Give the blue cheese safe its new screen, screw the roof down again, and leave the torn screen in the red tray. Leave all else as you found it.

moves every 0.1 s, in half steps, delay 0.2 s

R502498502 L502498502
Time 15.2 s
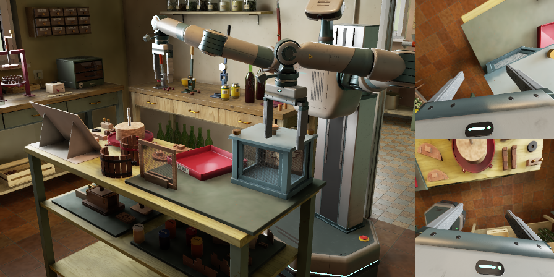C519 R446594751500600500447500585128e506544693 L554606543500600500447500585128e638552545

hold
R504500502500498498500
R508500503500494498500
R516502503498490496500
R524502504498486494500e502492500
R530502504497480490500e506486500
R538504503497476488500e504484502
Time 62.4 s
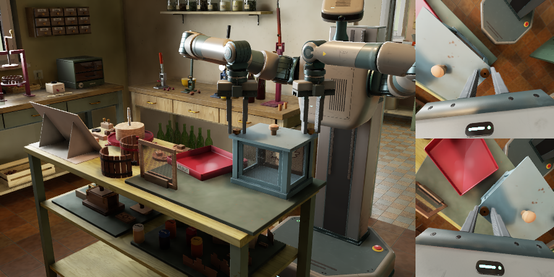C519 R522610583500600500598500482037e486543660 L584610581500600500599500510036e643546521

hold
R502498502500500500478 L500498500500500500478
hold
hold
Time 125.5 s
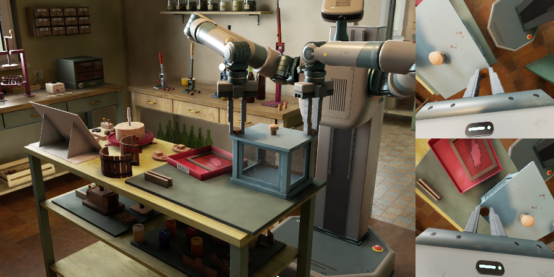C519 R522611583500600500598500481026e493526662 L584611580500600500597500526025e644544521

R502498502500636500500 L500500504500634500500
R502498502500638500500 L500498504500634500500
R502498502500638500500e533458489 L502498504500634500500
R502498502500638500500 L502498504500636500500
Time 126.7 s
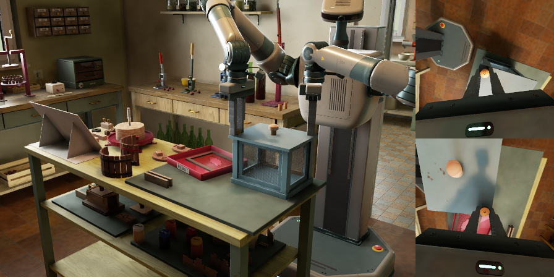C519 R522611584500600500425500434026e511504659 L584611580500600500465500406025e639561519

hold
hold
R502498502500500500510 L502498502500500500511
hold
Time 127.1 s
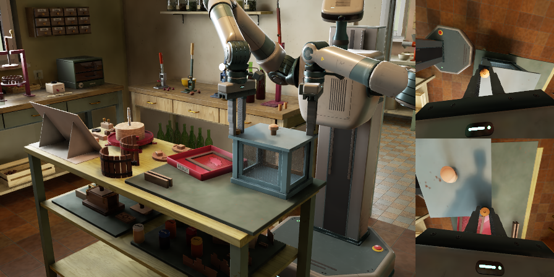C519 R522611584500600500421500438026e511504659 L584611580500600500460500408025e639562519

hold
hold
R500498500500496500500 L500500502500494500500
R500498502500472500500 L500500502500472500500
R500498502500442500500e462538503 L500498502500442500500
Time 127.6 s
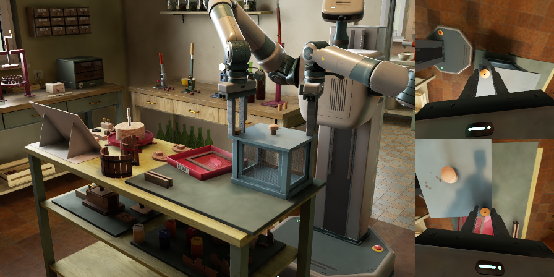C519 R522611584500600500421500438036e511504659 L584611580500600500460500408036e639562519

R500498502500408500500e442558509 L500498502500408500500e512474499
R500500502500382500500 L500498502500384500500
R500498502500368500500 L502498502500368500500
R500498502500360500500 L502498502500362500500
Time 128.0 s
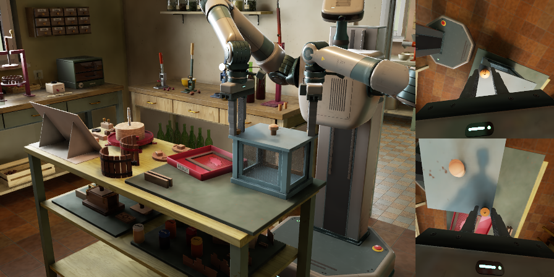C519 R522611583500600500448500415036e504511660 L584611580500600500495500400036e640558519

R502498502500358500500 L502498502500360500500e514464503
R500498502500358500500 L502498502500358502500
R500498502498358500500e470546500 L502498502500358500500
R500498502498358500500 L502498502500358500500
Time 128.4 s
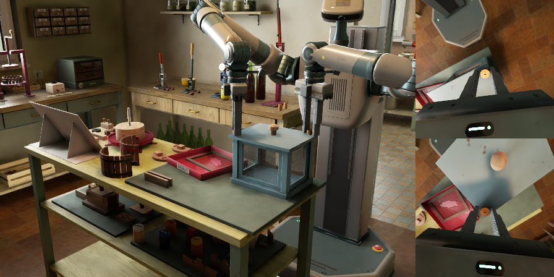C519 R522611584500600500524500403036e497520661 L584611580500600500566500425036e642552520

R502498502500358500500 L500498502500360500500
R502500502500358500500 L500498502500360500500e511464507
R502500500500358500500 L502498500500358500500
R502498500500358500500e482540495 L502498500500358500500
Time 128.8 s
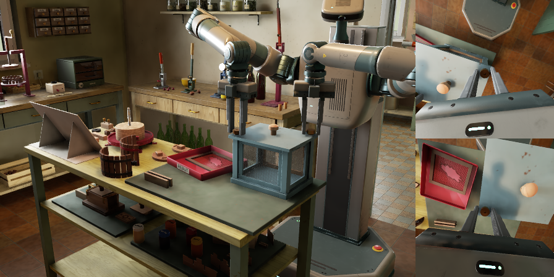C519 R522611584500600500587500451036e493527662 L584611580500600500600500496036e644546521

R500498500500358500500 L502498502500358500500
R502498502500358500500 L502498502500360500500
R500498502500358500500e486536495 L500498502500360500500e507460513
R502500502500358500500 L500498502500358500500
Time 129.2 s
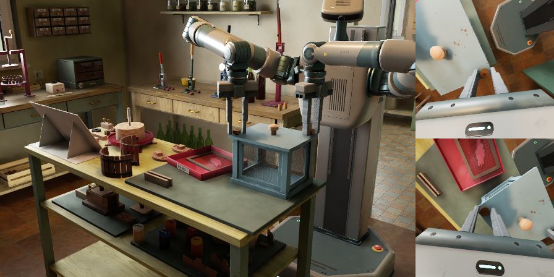C519 R522611583500600500596500529036e490533662 L584611580500600500572500570036e645540522

R500498502500358500500 L500498502500358500500
R502498502500358500500e489532493 L502498502500358500500e509458515
R502498502500358500500 L502498500500358500500
R502498500500356500500 L502498502500358500500
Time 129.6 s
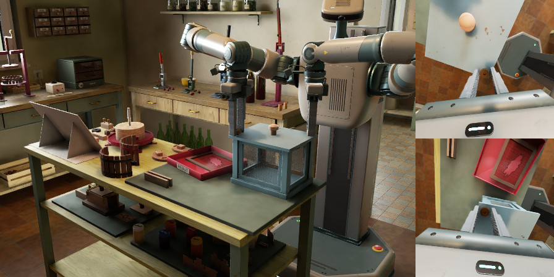C519 R522611584500600500545500589036e488539661 L584611580500600500499500600036e647532525

R502500502500356500500e493530492 L502498502500360500500e508458519
R500500502500358500500 L502498502500360500500
R500498502500358500500 L500498500500360502500
R502498502500366500500 L502498502500366502500e506456524
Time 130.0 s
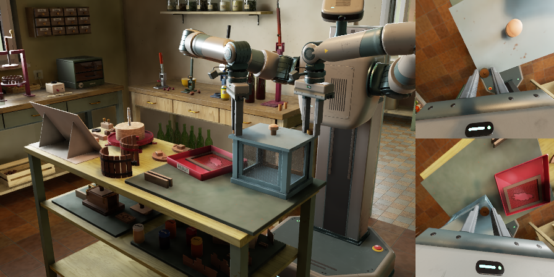C519 R522611584500600500465500594036e486543661 L584611580500600500427500569036e648525528

R502498500500402500500 L502498502500402500500
L502498502500446500500
R500498500500478502500
hold
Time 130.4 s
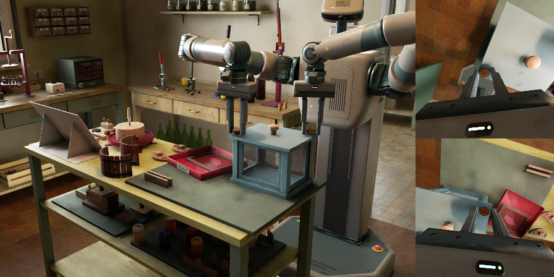C519 R522611584501600500414501551036e485547660 L584611580500600500400500507036e649518532

R502498502
hold
R502498502500502500484 L500498500500500500484
hold
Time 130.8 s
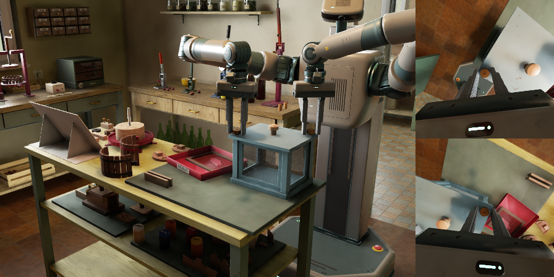C519 R522611583500600500411500546036e485547660 L584611580500600500400500502036e649518532

hold
R500498502500500500500 L502500502
hold
R500498502500500500494
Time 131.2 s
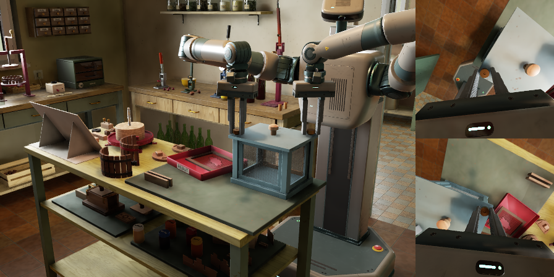C519 R522611584500600500412500547025e485547660 L584611580500600500400500502027e649518532

hold
L502500502500500500493
R502498502500514500500 L502500502500516500500
R502498502500542500500 L502500502500542500500
R502498502500574500500e504484502 L502500502500576500500
R500498502500604500500 L502500502500606500500
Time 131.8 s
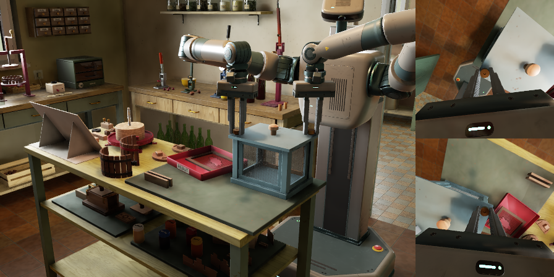C519 R522611584500600500413500550025e485547660 L584611580500600500400500507026e649519531

R500498502500622500500 L502500502500626500500e494546476
R500498502500634500500 L502500502500636500500
R500498502500636500500e508474501 L500500502500640500500
R500498502500638500500 L500500502500640500500
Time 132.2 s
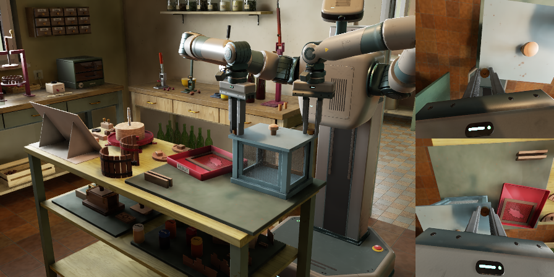C519 R522611584500600500455500589025e486543661 L584611580500600500421500561026e648526528

R500498502500638500500 L500500502500640500500e492548479
R500498502500638500500 L500500502500640500500
R500498502500638500500e512468501 L500500502500642500500
R500498502500638500500 L500500502500642500500
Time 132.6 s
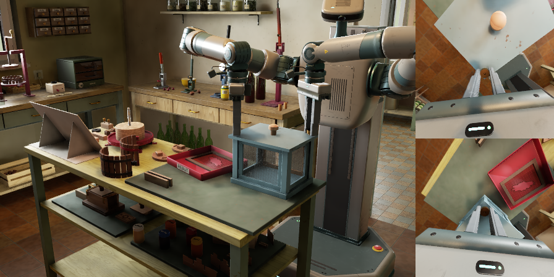C519 R522611583500600500531500595025e488538661 L584611580500600500489500599026e647533524

R500498502500640500500 L500500502500642500500e491544487
R500498502500640500500 L500500502500642500500
R500498502500638500500e518466497 L500500504500642500500
R502498502500638500500 L500500504500640500500
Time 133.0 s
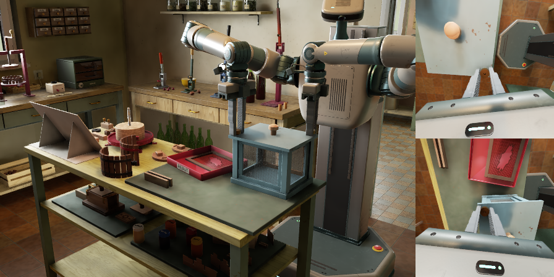C519 R522611583500600500590500544025e490533662 L584611580500600500564500577026e645540522

R502498502500638500500 L502500504500640500500
R502498502500638500500 L500500504500642500500e489540491
R502498502500622500500 L500500504500626500500
R500498502500594500500 L500500504500598500500
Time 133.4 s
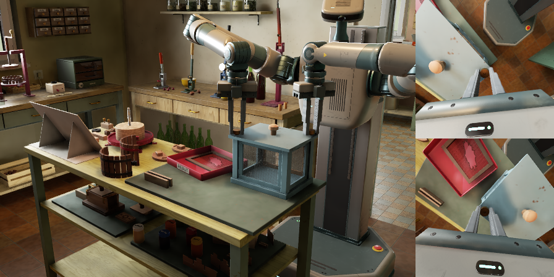C519 R522611583500600500595500468025e493527662 L584611580500600500600500507026e644547520

R502498502500570500500 L500500504500570500500
R502498502500554500500 L502500504500554500500
R502498502500548500500e512484495 L502500504500548500500
R502498502500546500500 L502500504500548500500
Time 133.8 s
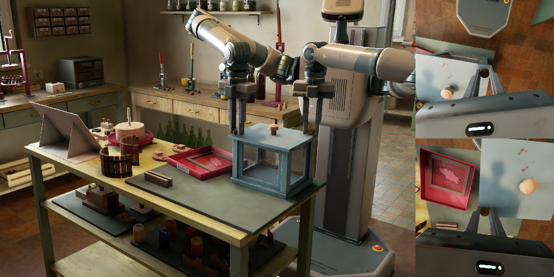C519 R522611583500600500564500424025e495523662 L584611580500600500589500454026e643551520

R502498502500562500500 L502500504500564500500
R502498502500588500500 L502500504500592500500
R502498502500614500500 L502500504500618500500e492530497
R502498502500630500500 L502500504500632500500
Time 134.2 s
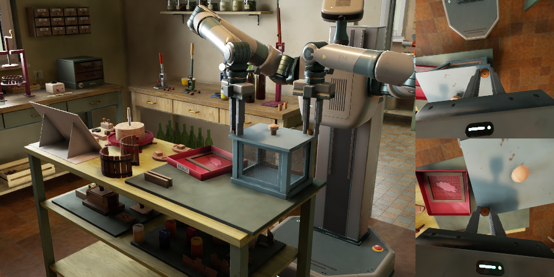C519 R522611583500600500538500407025e497520662 L584611580500600500570500428026e642554519

R502498502500636500500e537456489 L502500504500638500500
R502498502500638500500 L502500504500640500500
R502498502500614500500 L502500502500618500500
R502498502500572500500 L502500502500574500500
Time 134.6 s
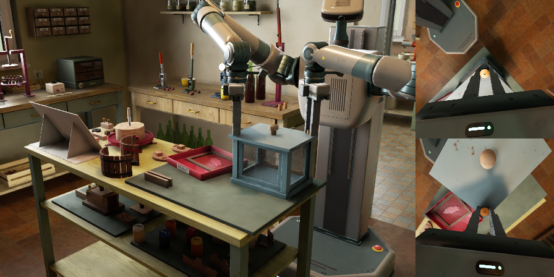C519 R522611583500600500467500406025e503512661 L584611580500600500503500400026e640559519

R500498502500534500500
L502500502500512500500
hold
hold
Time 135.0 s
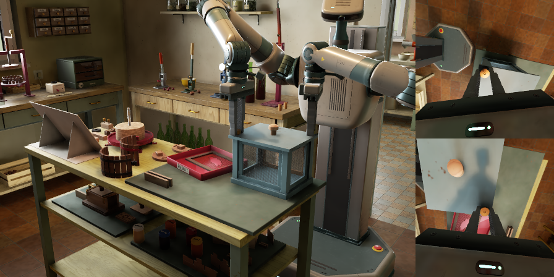C519 R522611584500600500432500427025e506509660 L584611580500600500462500407026e639562519

hold
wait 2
R502498502500500500511 L502500502500500500510
hold
hold
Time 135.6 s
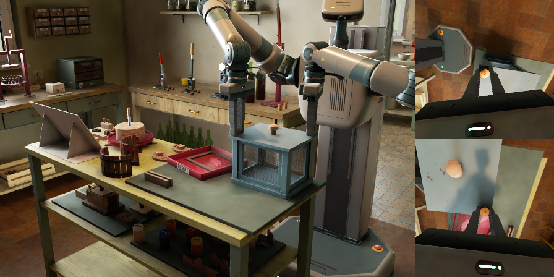C519 R522611584500600500431500427028e506509660 L584611580500600500461500408026e639562519

L500498502
R500498502500484500500 L500498502500484500500
R500498502500458500500 L500498502500458500500
R500498502500424500500 L500498502500424500500
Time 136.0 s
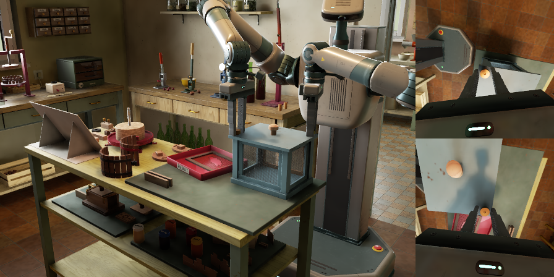C519 R522611584500600500433500426036e505509660 L584611580500600500463500407036e639562519

R502498500500394500500 L500498502500394500500e512470501
R502500502500372500500 L502496502498374500500
R502500502500362500500e466548501 L502498502498364500500
R500500502500358500500 L502498502500360500500
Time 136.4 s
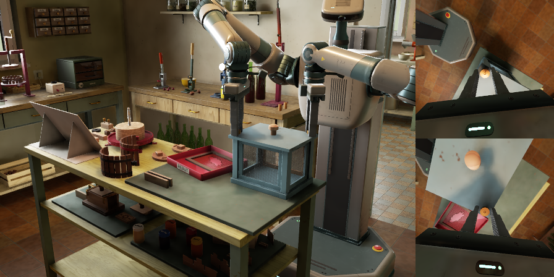C519 R522611583500600500479500402036e501515661 L584611580500600500514500401036e640558519

R500498502500356500500 L500498502500360502500
R500498502500356500500 L502498500500360500500
R502498502500356500500e474546498 L502498502500360500500e512464505
R502498502500356500500 L502498502500358500500
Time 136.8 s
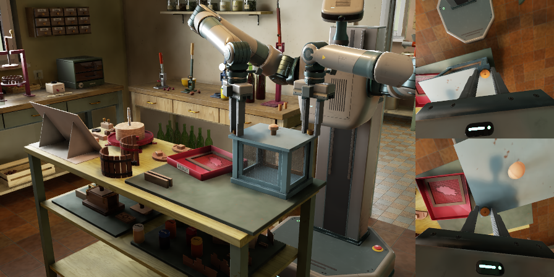C519 R522611584500600500557500418036e495523662 L584611580500600500581500441036e642552520

R502498502500356500500 L502498502500358500500
R502498500500356500500e480540498 L502498502500358500500
R500500500500356500500 L500498500500358500500
R500498502500354498500 L500498502500358500500e509460509
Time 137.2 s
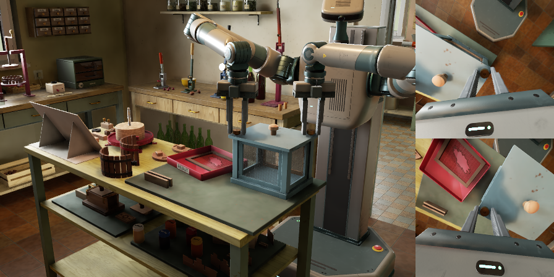C519 R522611584500600500599501486036e492530662 L584611580500600500598500517036e644546521

R500500502500354498500 L500498502500358500500
R502498502500356500500e487536493 L502498502500360500500
R502498502500356500500 L502498502500360500500
R502498502500356500500e491530493 L502498500500358500500e509458515
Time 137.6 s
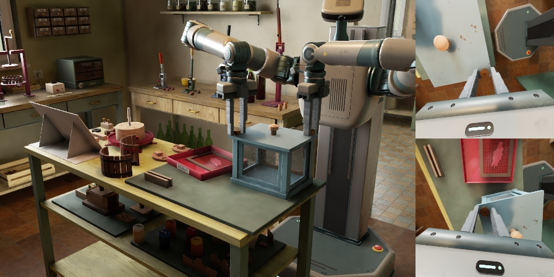C519 R522611584500600500577500563036e489536662 L584611580500600500555500583036e645539522

R502498502500356500500 L502498502500358500500
R500500502500356500500 L500498502500358500500
R500498500500356500500e491532493 L500498502500358500500
R502500500500354500500 L502498500500358500500
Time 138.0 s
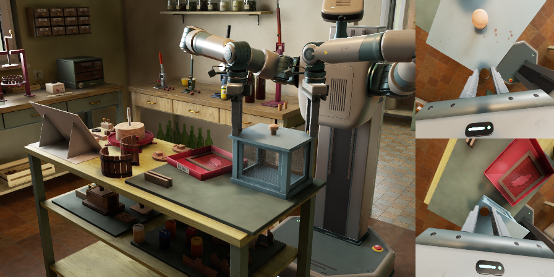C519 R522611584500600500506500600036e487541661 L584611580500600500478500598036e647532525

R502498500500354500500 L502498500500358500500e508454521
R502498502500356500500 L502498502500360500500
R502498502500356500500e496524494 L502498502500360500500
R500498502500380500500 L502498502500384500500
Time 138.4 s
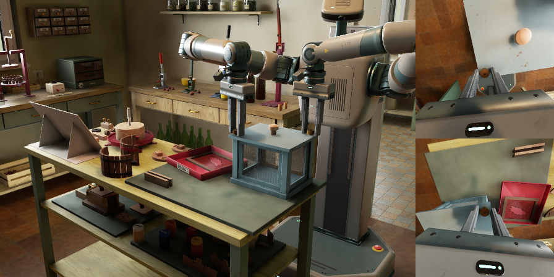C519 R522611583500600500431500572036e486546660 L584611580500600500414500551036e648524528

R500498502500424502500 L500498502500426502500
R502498502500464502500
L502498500500488500500
hold
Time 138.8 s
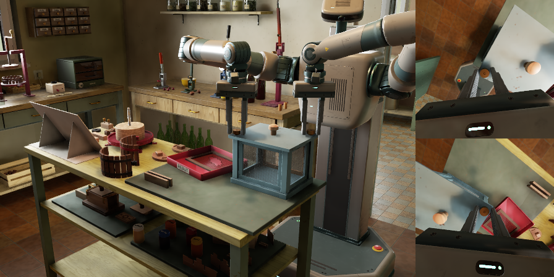C519 R522611584500600500404500527036e485548660 L584611580500600500400500503036e649519531

hold
R502498502500500500479 L502500502500500500478
hold
hold
